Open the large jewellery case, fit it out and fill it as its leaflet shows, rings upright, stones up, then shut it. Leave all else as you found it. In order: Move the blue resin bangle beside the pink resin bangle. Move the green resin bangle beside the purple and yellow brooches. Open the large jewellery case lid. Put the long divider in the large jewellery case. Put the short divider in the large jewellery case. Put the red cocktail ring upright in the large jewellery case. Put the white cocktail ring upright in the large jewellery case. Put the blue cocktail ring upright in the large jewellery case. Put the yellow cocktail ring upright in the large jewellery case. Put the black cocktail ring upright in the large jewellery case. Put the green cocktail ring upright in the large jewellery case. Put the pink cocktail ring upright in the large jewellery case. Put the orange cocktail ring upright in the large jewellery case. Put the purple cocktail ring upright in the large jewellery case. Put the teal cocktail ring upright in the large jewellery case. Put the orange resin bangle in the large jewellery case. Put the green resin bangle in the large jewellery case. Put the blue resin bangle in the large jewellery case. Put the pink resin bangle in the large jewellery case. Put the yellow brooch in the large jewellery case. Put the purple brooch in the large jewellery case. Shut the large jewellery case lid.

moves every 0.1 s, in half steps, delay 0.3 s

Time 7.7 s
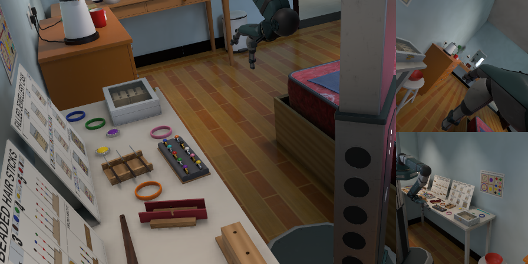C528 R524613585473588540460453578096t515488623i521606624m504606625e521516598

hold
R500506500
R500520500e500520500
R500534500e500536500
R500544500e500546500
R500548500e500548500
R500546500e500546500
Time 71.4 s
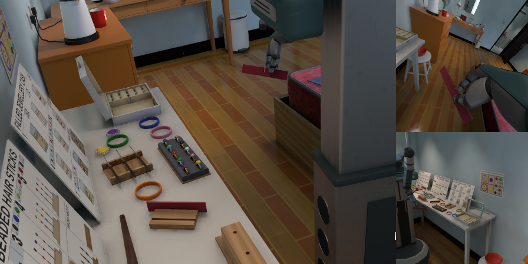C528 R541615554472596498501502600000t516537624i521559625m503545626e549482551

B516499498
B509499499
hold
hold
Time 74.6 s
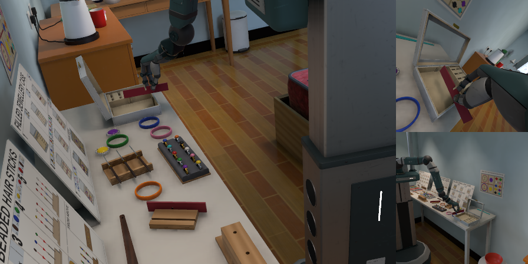C528 R443628581479598505427481566000t516537624i521559625m503545626e507501542

R455506505504494500500
R477502503
R494500502501500502500
R500500500501500502500
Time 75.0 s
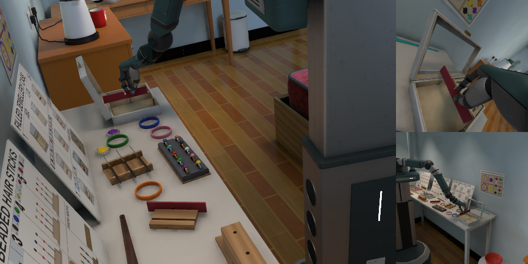C528 R426631584479597508422478558000t516537624i521559625m503545626e504512539

hold
R503502503
R517508510503502501500
R531516518505502502500
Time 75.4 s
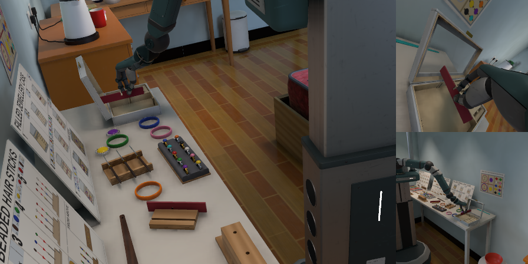C528 R424631584479597509421478557000t516537624i521559625m503545626e503514538

R530522516507502502500
R520522512
R511518506503500501500
R505512502
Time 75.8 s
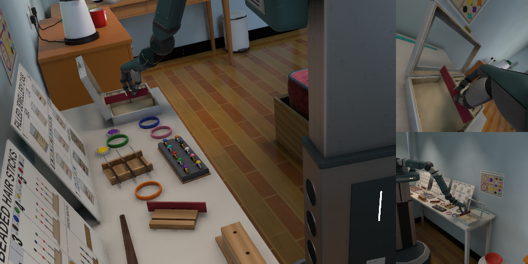C528 R428633586478597511422475558000t516537624i521559625m503545626e504515540

hold
R500502500
R502502499
R504502500500500500500
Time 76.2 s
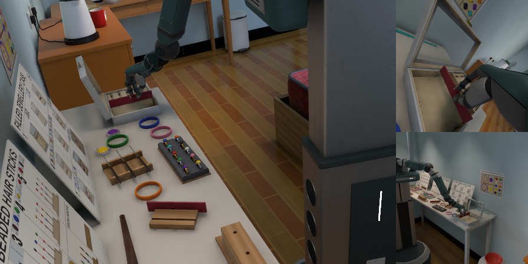C528 R430637588477596513422474557000t516537624i521559625m503545626e505519540

hold
R503500501
R503502501
hold
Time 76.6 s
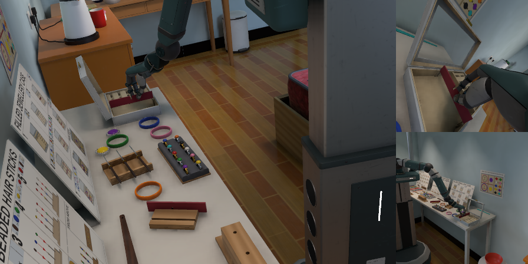C528 R431637588477596513422474557000t516537624i521559625m503545626e505519541

R500504500
R500506500
R500506500
R500504500
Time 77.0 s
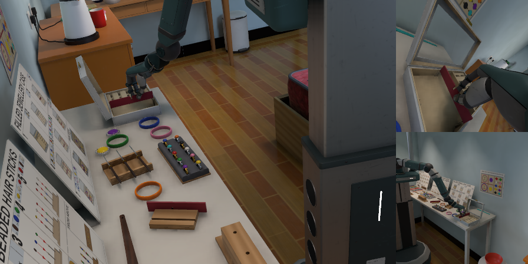C528 R431637588477596514422474557000t516538624i521559626m503545626e505519541

hold
hold
R502504499
R500508500
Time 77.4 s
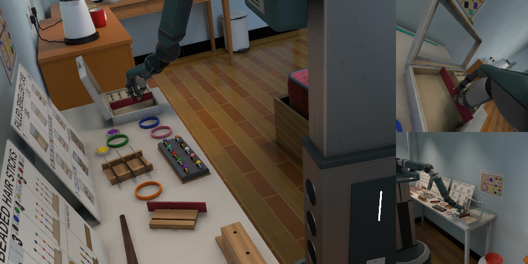C528 R431638588477596513422474557000t516538624i521559626m503545626e505520541

R500514500
R502518499
R502518499
R502516499
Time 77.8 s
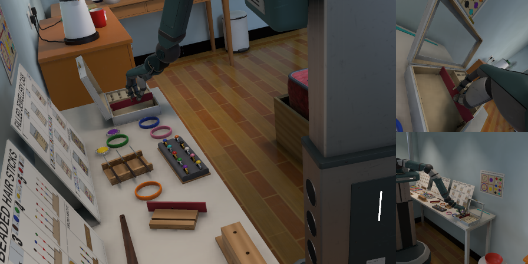C528 R430639588477596513422474557000t516538624i521559626m503545626e505521540

R502514499
R500510500
hold
hold
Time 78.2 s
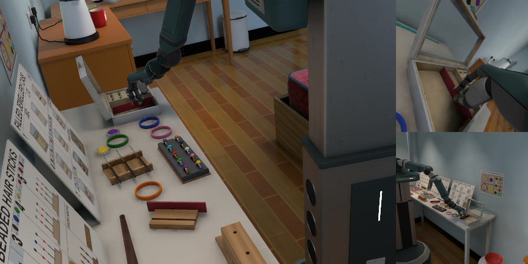C528 R431643588477596513422474557000t516538624i521559626m503545626e506525540

hold
Rt498501500i500499500m501495497
Rt500501500i500500501m500499500
Rt500498500i500502500m500502500
R502504499t500497499i500505499m499504500
Rt499492500i500508499m499512500
Rt499491500i500508499m499517500
Rt499496500i500503500m501515500
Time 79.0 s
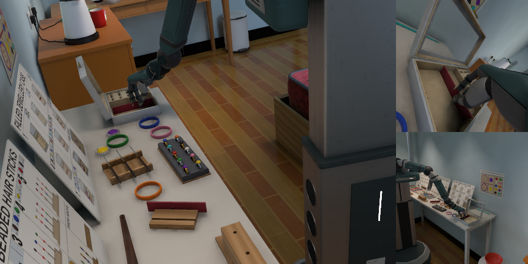C528 R431644588477596513422474557002t516536624i521560626m502546626e506526540

Ri500497500m501508499
R500488500t500502500m502502499
R501466502
R499452503
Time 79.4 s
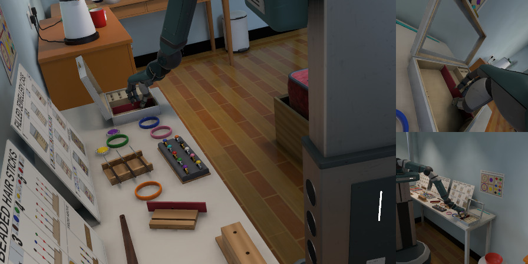C528 R431644588477596513422474557021t515529624i521568625m502561626e506527540

R500452500m501500500
R500464500
hold
hold
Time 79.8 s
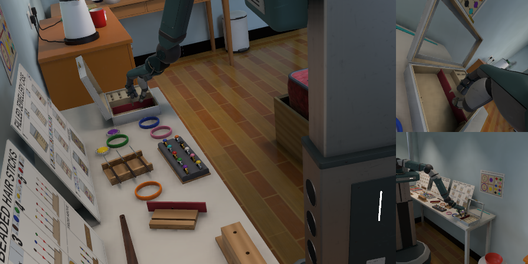C528 R431638588477596514422474557018t515530624i521564625m503563625e505520541

R500500500
hold
R504498488500498500500t500502500i500499500
R508496467501494497500t501510497i500494498m500497499
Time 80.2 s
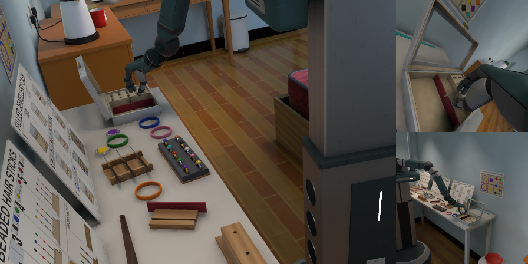C528 R431634588477596513422474557018t515530624i521564625m504563625e505516541

R515494440502488495500t500504500i500498500m500499500
R521492416503484492500t501511497i500493498m500496499
R523492401503480492500t499498501i500501501m500500501
R523492396503478490500t500507498i500495499m500497499
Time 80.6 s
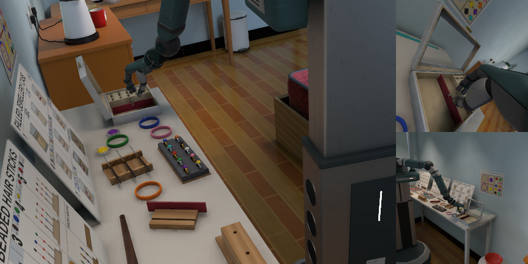C528 R432633583478597513420474555011t516535623i521561624m504562625e504514540

R525492395504478490500t499493502i500503502m500501501
R524494393505476491500
R523494394503476492500
R523494394503476490500
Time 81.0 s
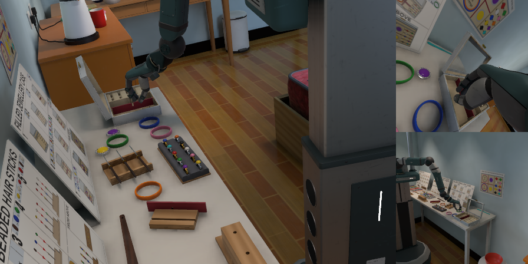C528 R437631562482597514412478542005t516539622i521558624m504560625e501504533

R524496392503474492500
R524498392505474491500
R522498392505472491500
R522498392504472494500
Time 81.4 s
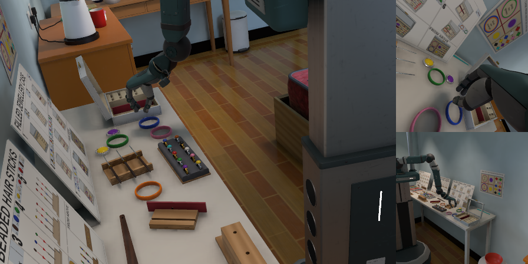C528 R443630540486598515405483524013t515533624i521561626m504561625e497498523

R524500393504472494500
R524500392506470493500
R524500392506468493500
R524502392507468495500
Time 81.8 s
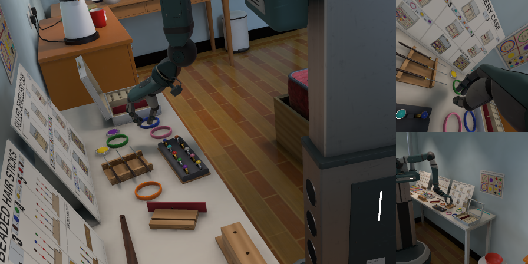C528 R448630517488598516401487503013t515533624i521561626m504561625e494494511

R524504392505468496500
R524504392505468496500
R524504392505468496500
R524504392505468496500
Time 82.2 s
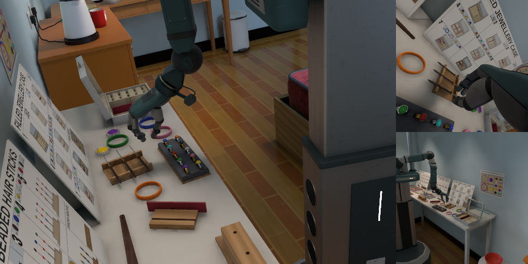C528 R453630495488598518403492479013t515533624i521561626m504561625e492492496

R524504393507466495500
R523504396507468495500
R520504410506474498500
R516502433504480499500
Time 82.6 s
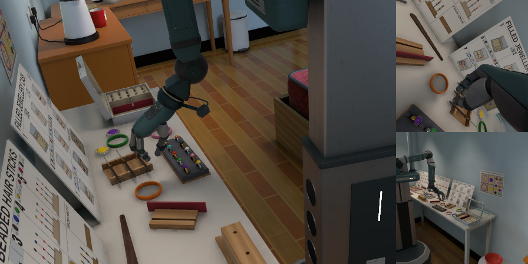C528 R458631472486597520410496456013t515533624i521561626m504561625e493492480

R512502459502488499500
R505500481
hold
hold
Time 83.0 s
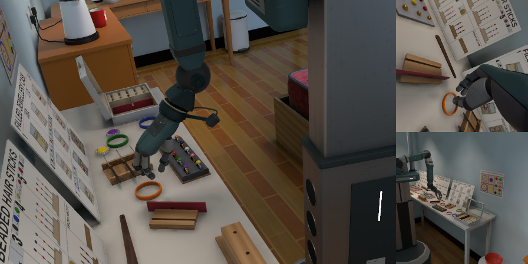C528 R461632456484596521420500440013t515533624i521561626m504561625e496492467

hold
B502500503
B507500510
B514500521
B521501532
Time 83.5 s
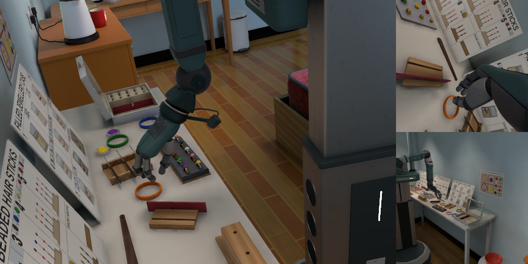C528 R462632454484597521421500439013t515533624i521561626m504561625e496492466

B528501543
B534502552
R500500500 B539502560
B544503565
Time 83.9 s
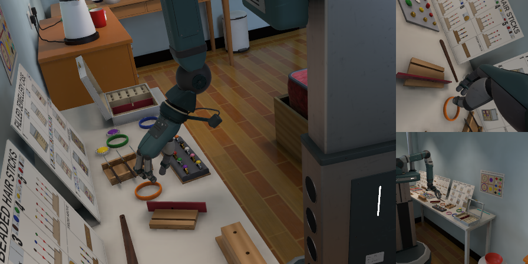C528 R462632453483597520424500435013t515533624i521561626m504561625e496492467

R502500499 B548503571
B551504575
R500500500500500500500 B552504578
R499500498 B553504578
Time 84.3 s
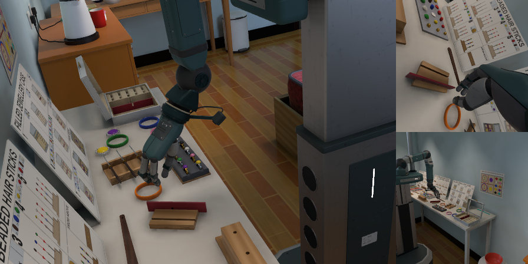C528 R465632449480597516437500423013t515533624i521561626m504561625e496492469

B552504577
B551504576
B548504572
B545503566
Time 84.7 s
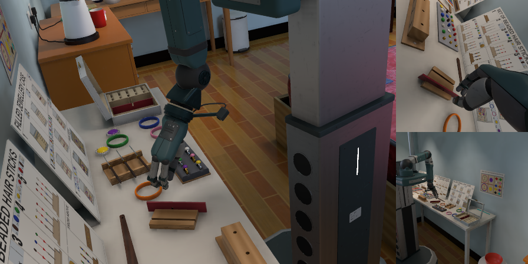C528 R469632446477597511457500410013t515533624i521561626m504561625e494492471

B541503559
B536502552
B529502543
R500500500 B523501533
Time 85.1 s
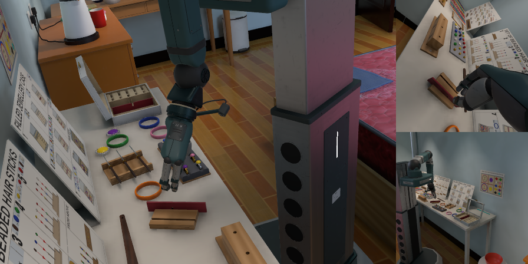C528 R473632443475597506478500403013t515533624i521561626m504561625e492492474

B516501523
B509501513
R501500502
hold
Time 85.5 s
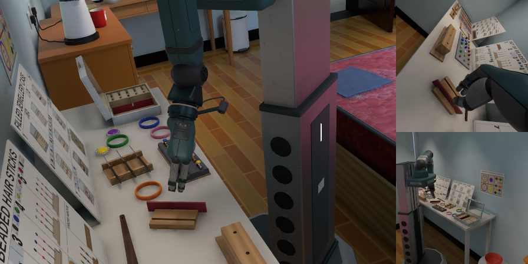C528 R476632442474597502491500400013t515533624i521561626m504561625e491492475

R500500500
hold
hold
hold
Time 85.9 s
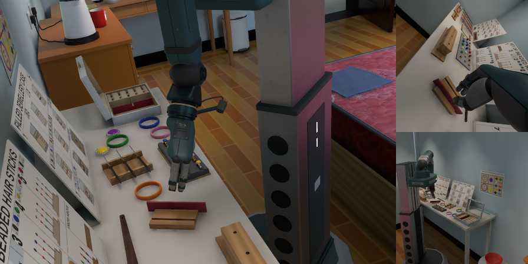C528 R476632442474597502493500400013t515533624i521561626m504561625e490492476

R491500504500502500500 B500500500
R481498506500504500500
R479498506500506500500
R481498506
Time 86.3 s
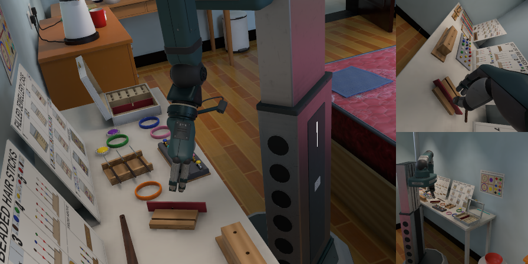C528 R476632442474597502493500400013t515533624i521561626m504561625e490492476

R488500503500502500500
hold
hold
hold
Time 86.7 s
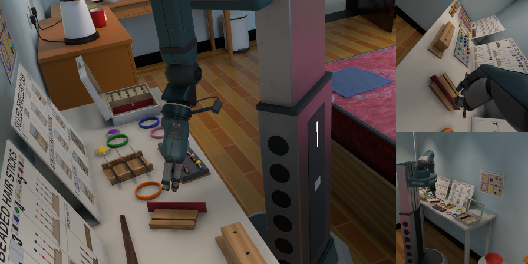C528 R472632443474597503490500400013t515533624i521561626m504561625e487492477

B495500496
B483500488
B469501479
B462501476
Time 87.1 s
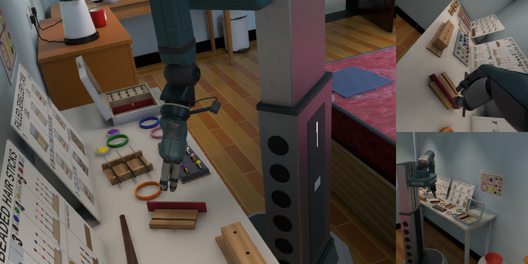C528 R471632443474597503489500401013t515533624i521561626m504561625e487492477

B467500481
B481500491
hold
hold
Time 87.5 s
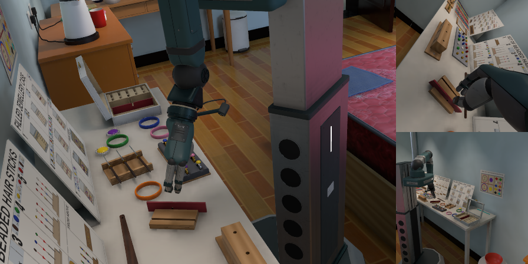C528 R475632440474596505483500402013t515533624i521561626m504561625e492492474

hold
hold
hold
hold
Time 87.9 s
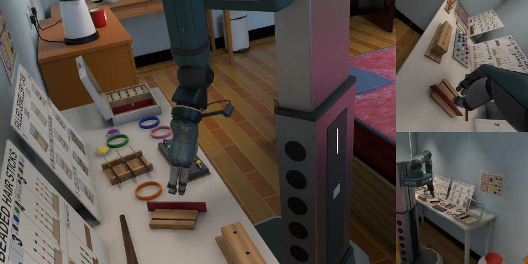C528 R476632439474597505482500402013t515533624i521561626m504561625e495492471

hold
hold
hold
R500516500
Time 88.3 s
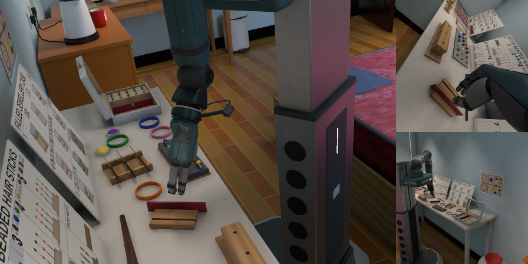C528 R476632440474597505482500402013t515533624i521561626m504561625e495492472

R500532500
R501544502
R501548502
R501540502
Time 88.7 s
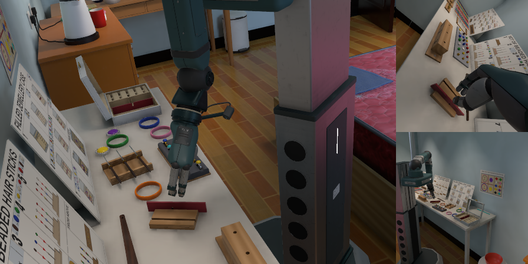C528 R476634439474597505482500402013t515533624i521561626m504561625e495493471

R500528500
R500514500
hold
hold
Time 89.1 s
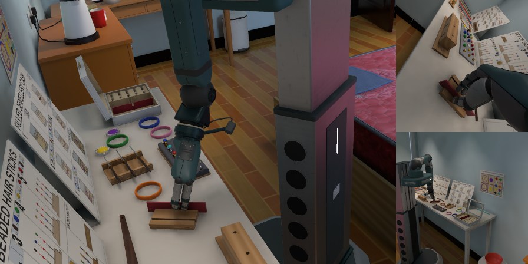C528 R476643440474597505482500402013t515533624i521561626m504561625e494502470

Rt501506500i500493500m500493500
Ri500491499
Ri500491499
Rt500503500
Rt500503500i500496499
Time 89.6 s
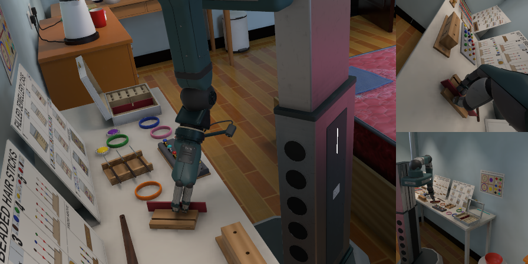C528 R476644440474597505482500402012t515533624i521560626m504560626e494504470

Rt500505500
Rt499507499
Rt499508498
Rt499508497
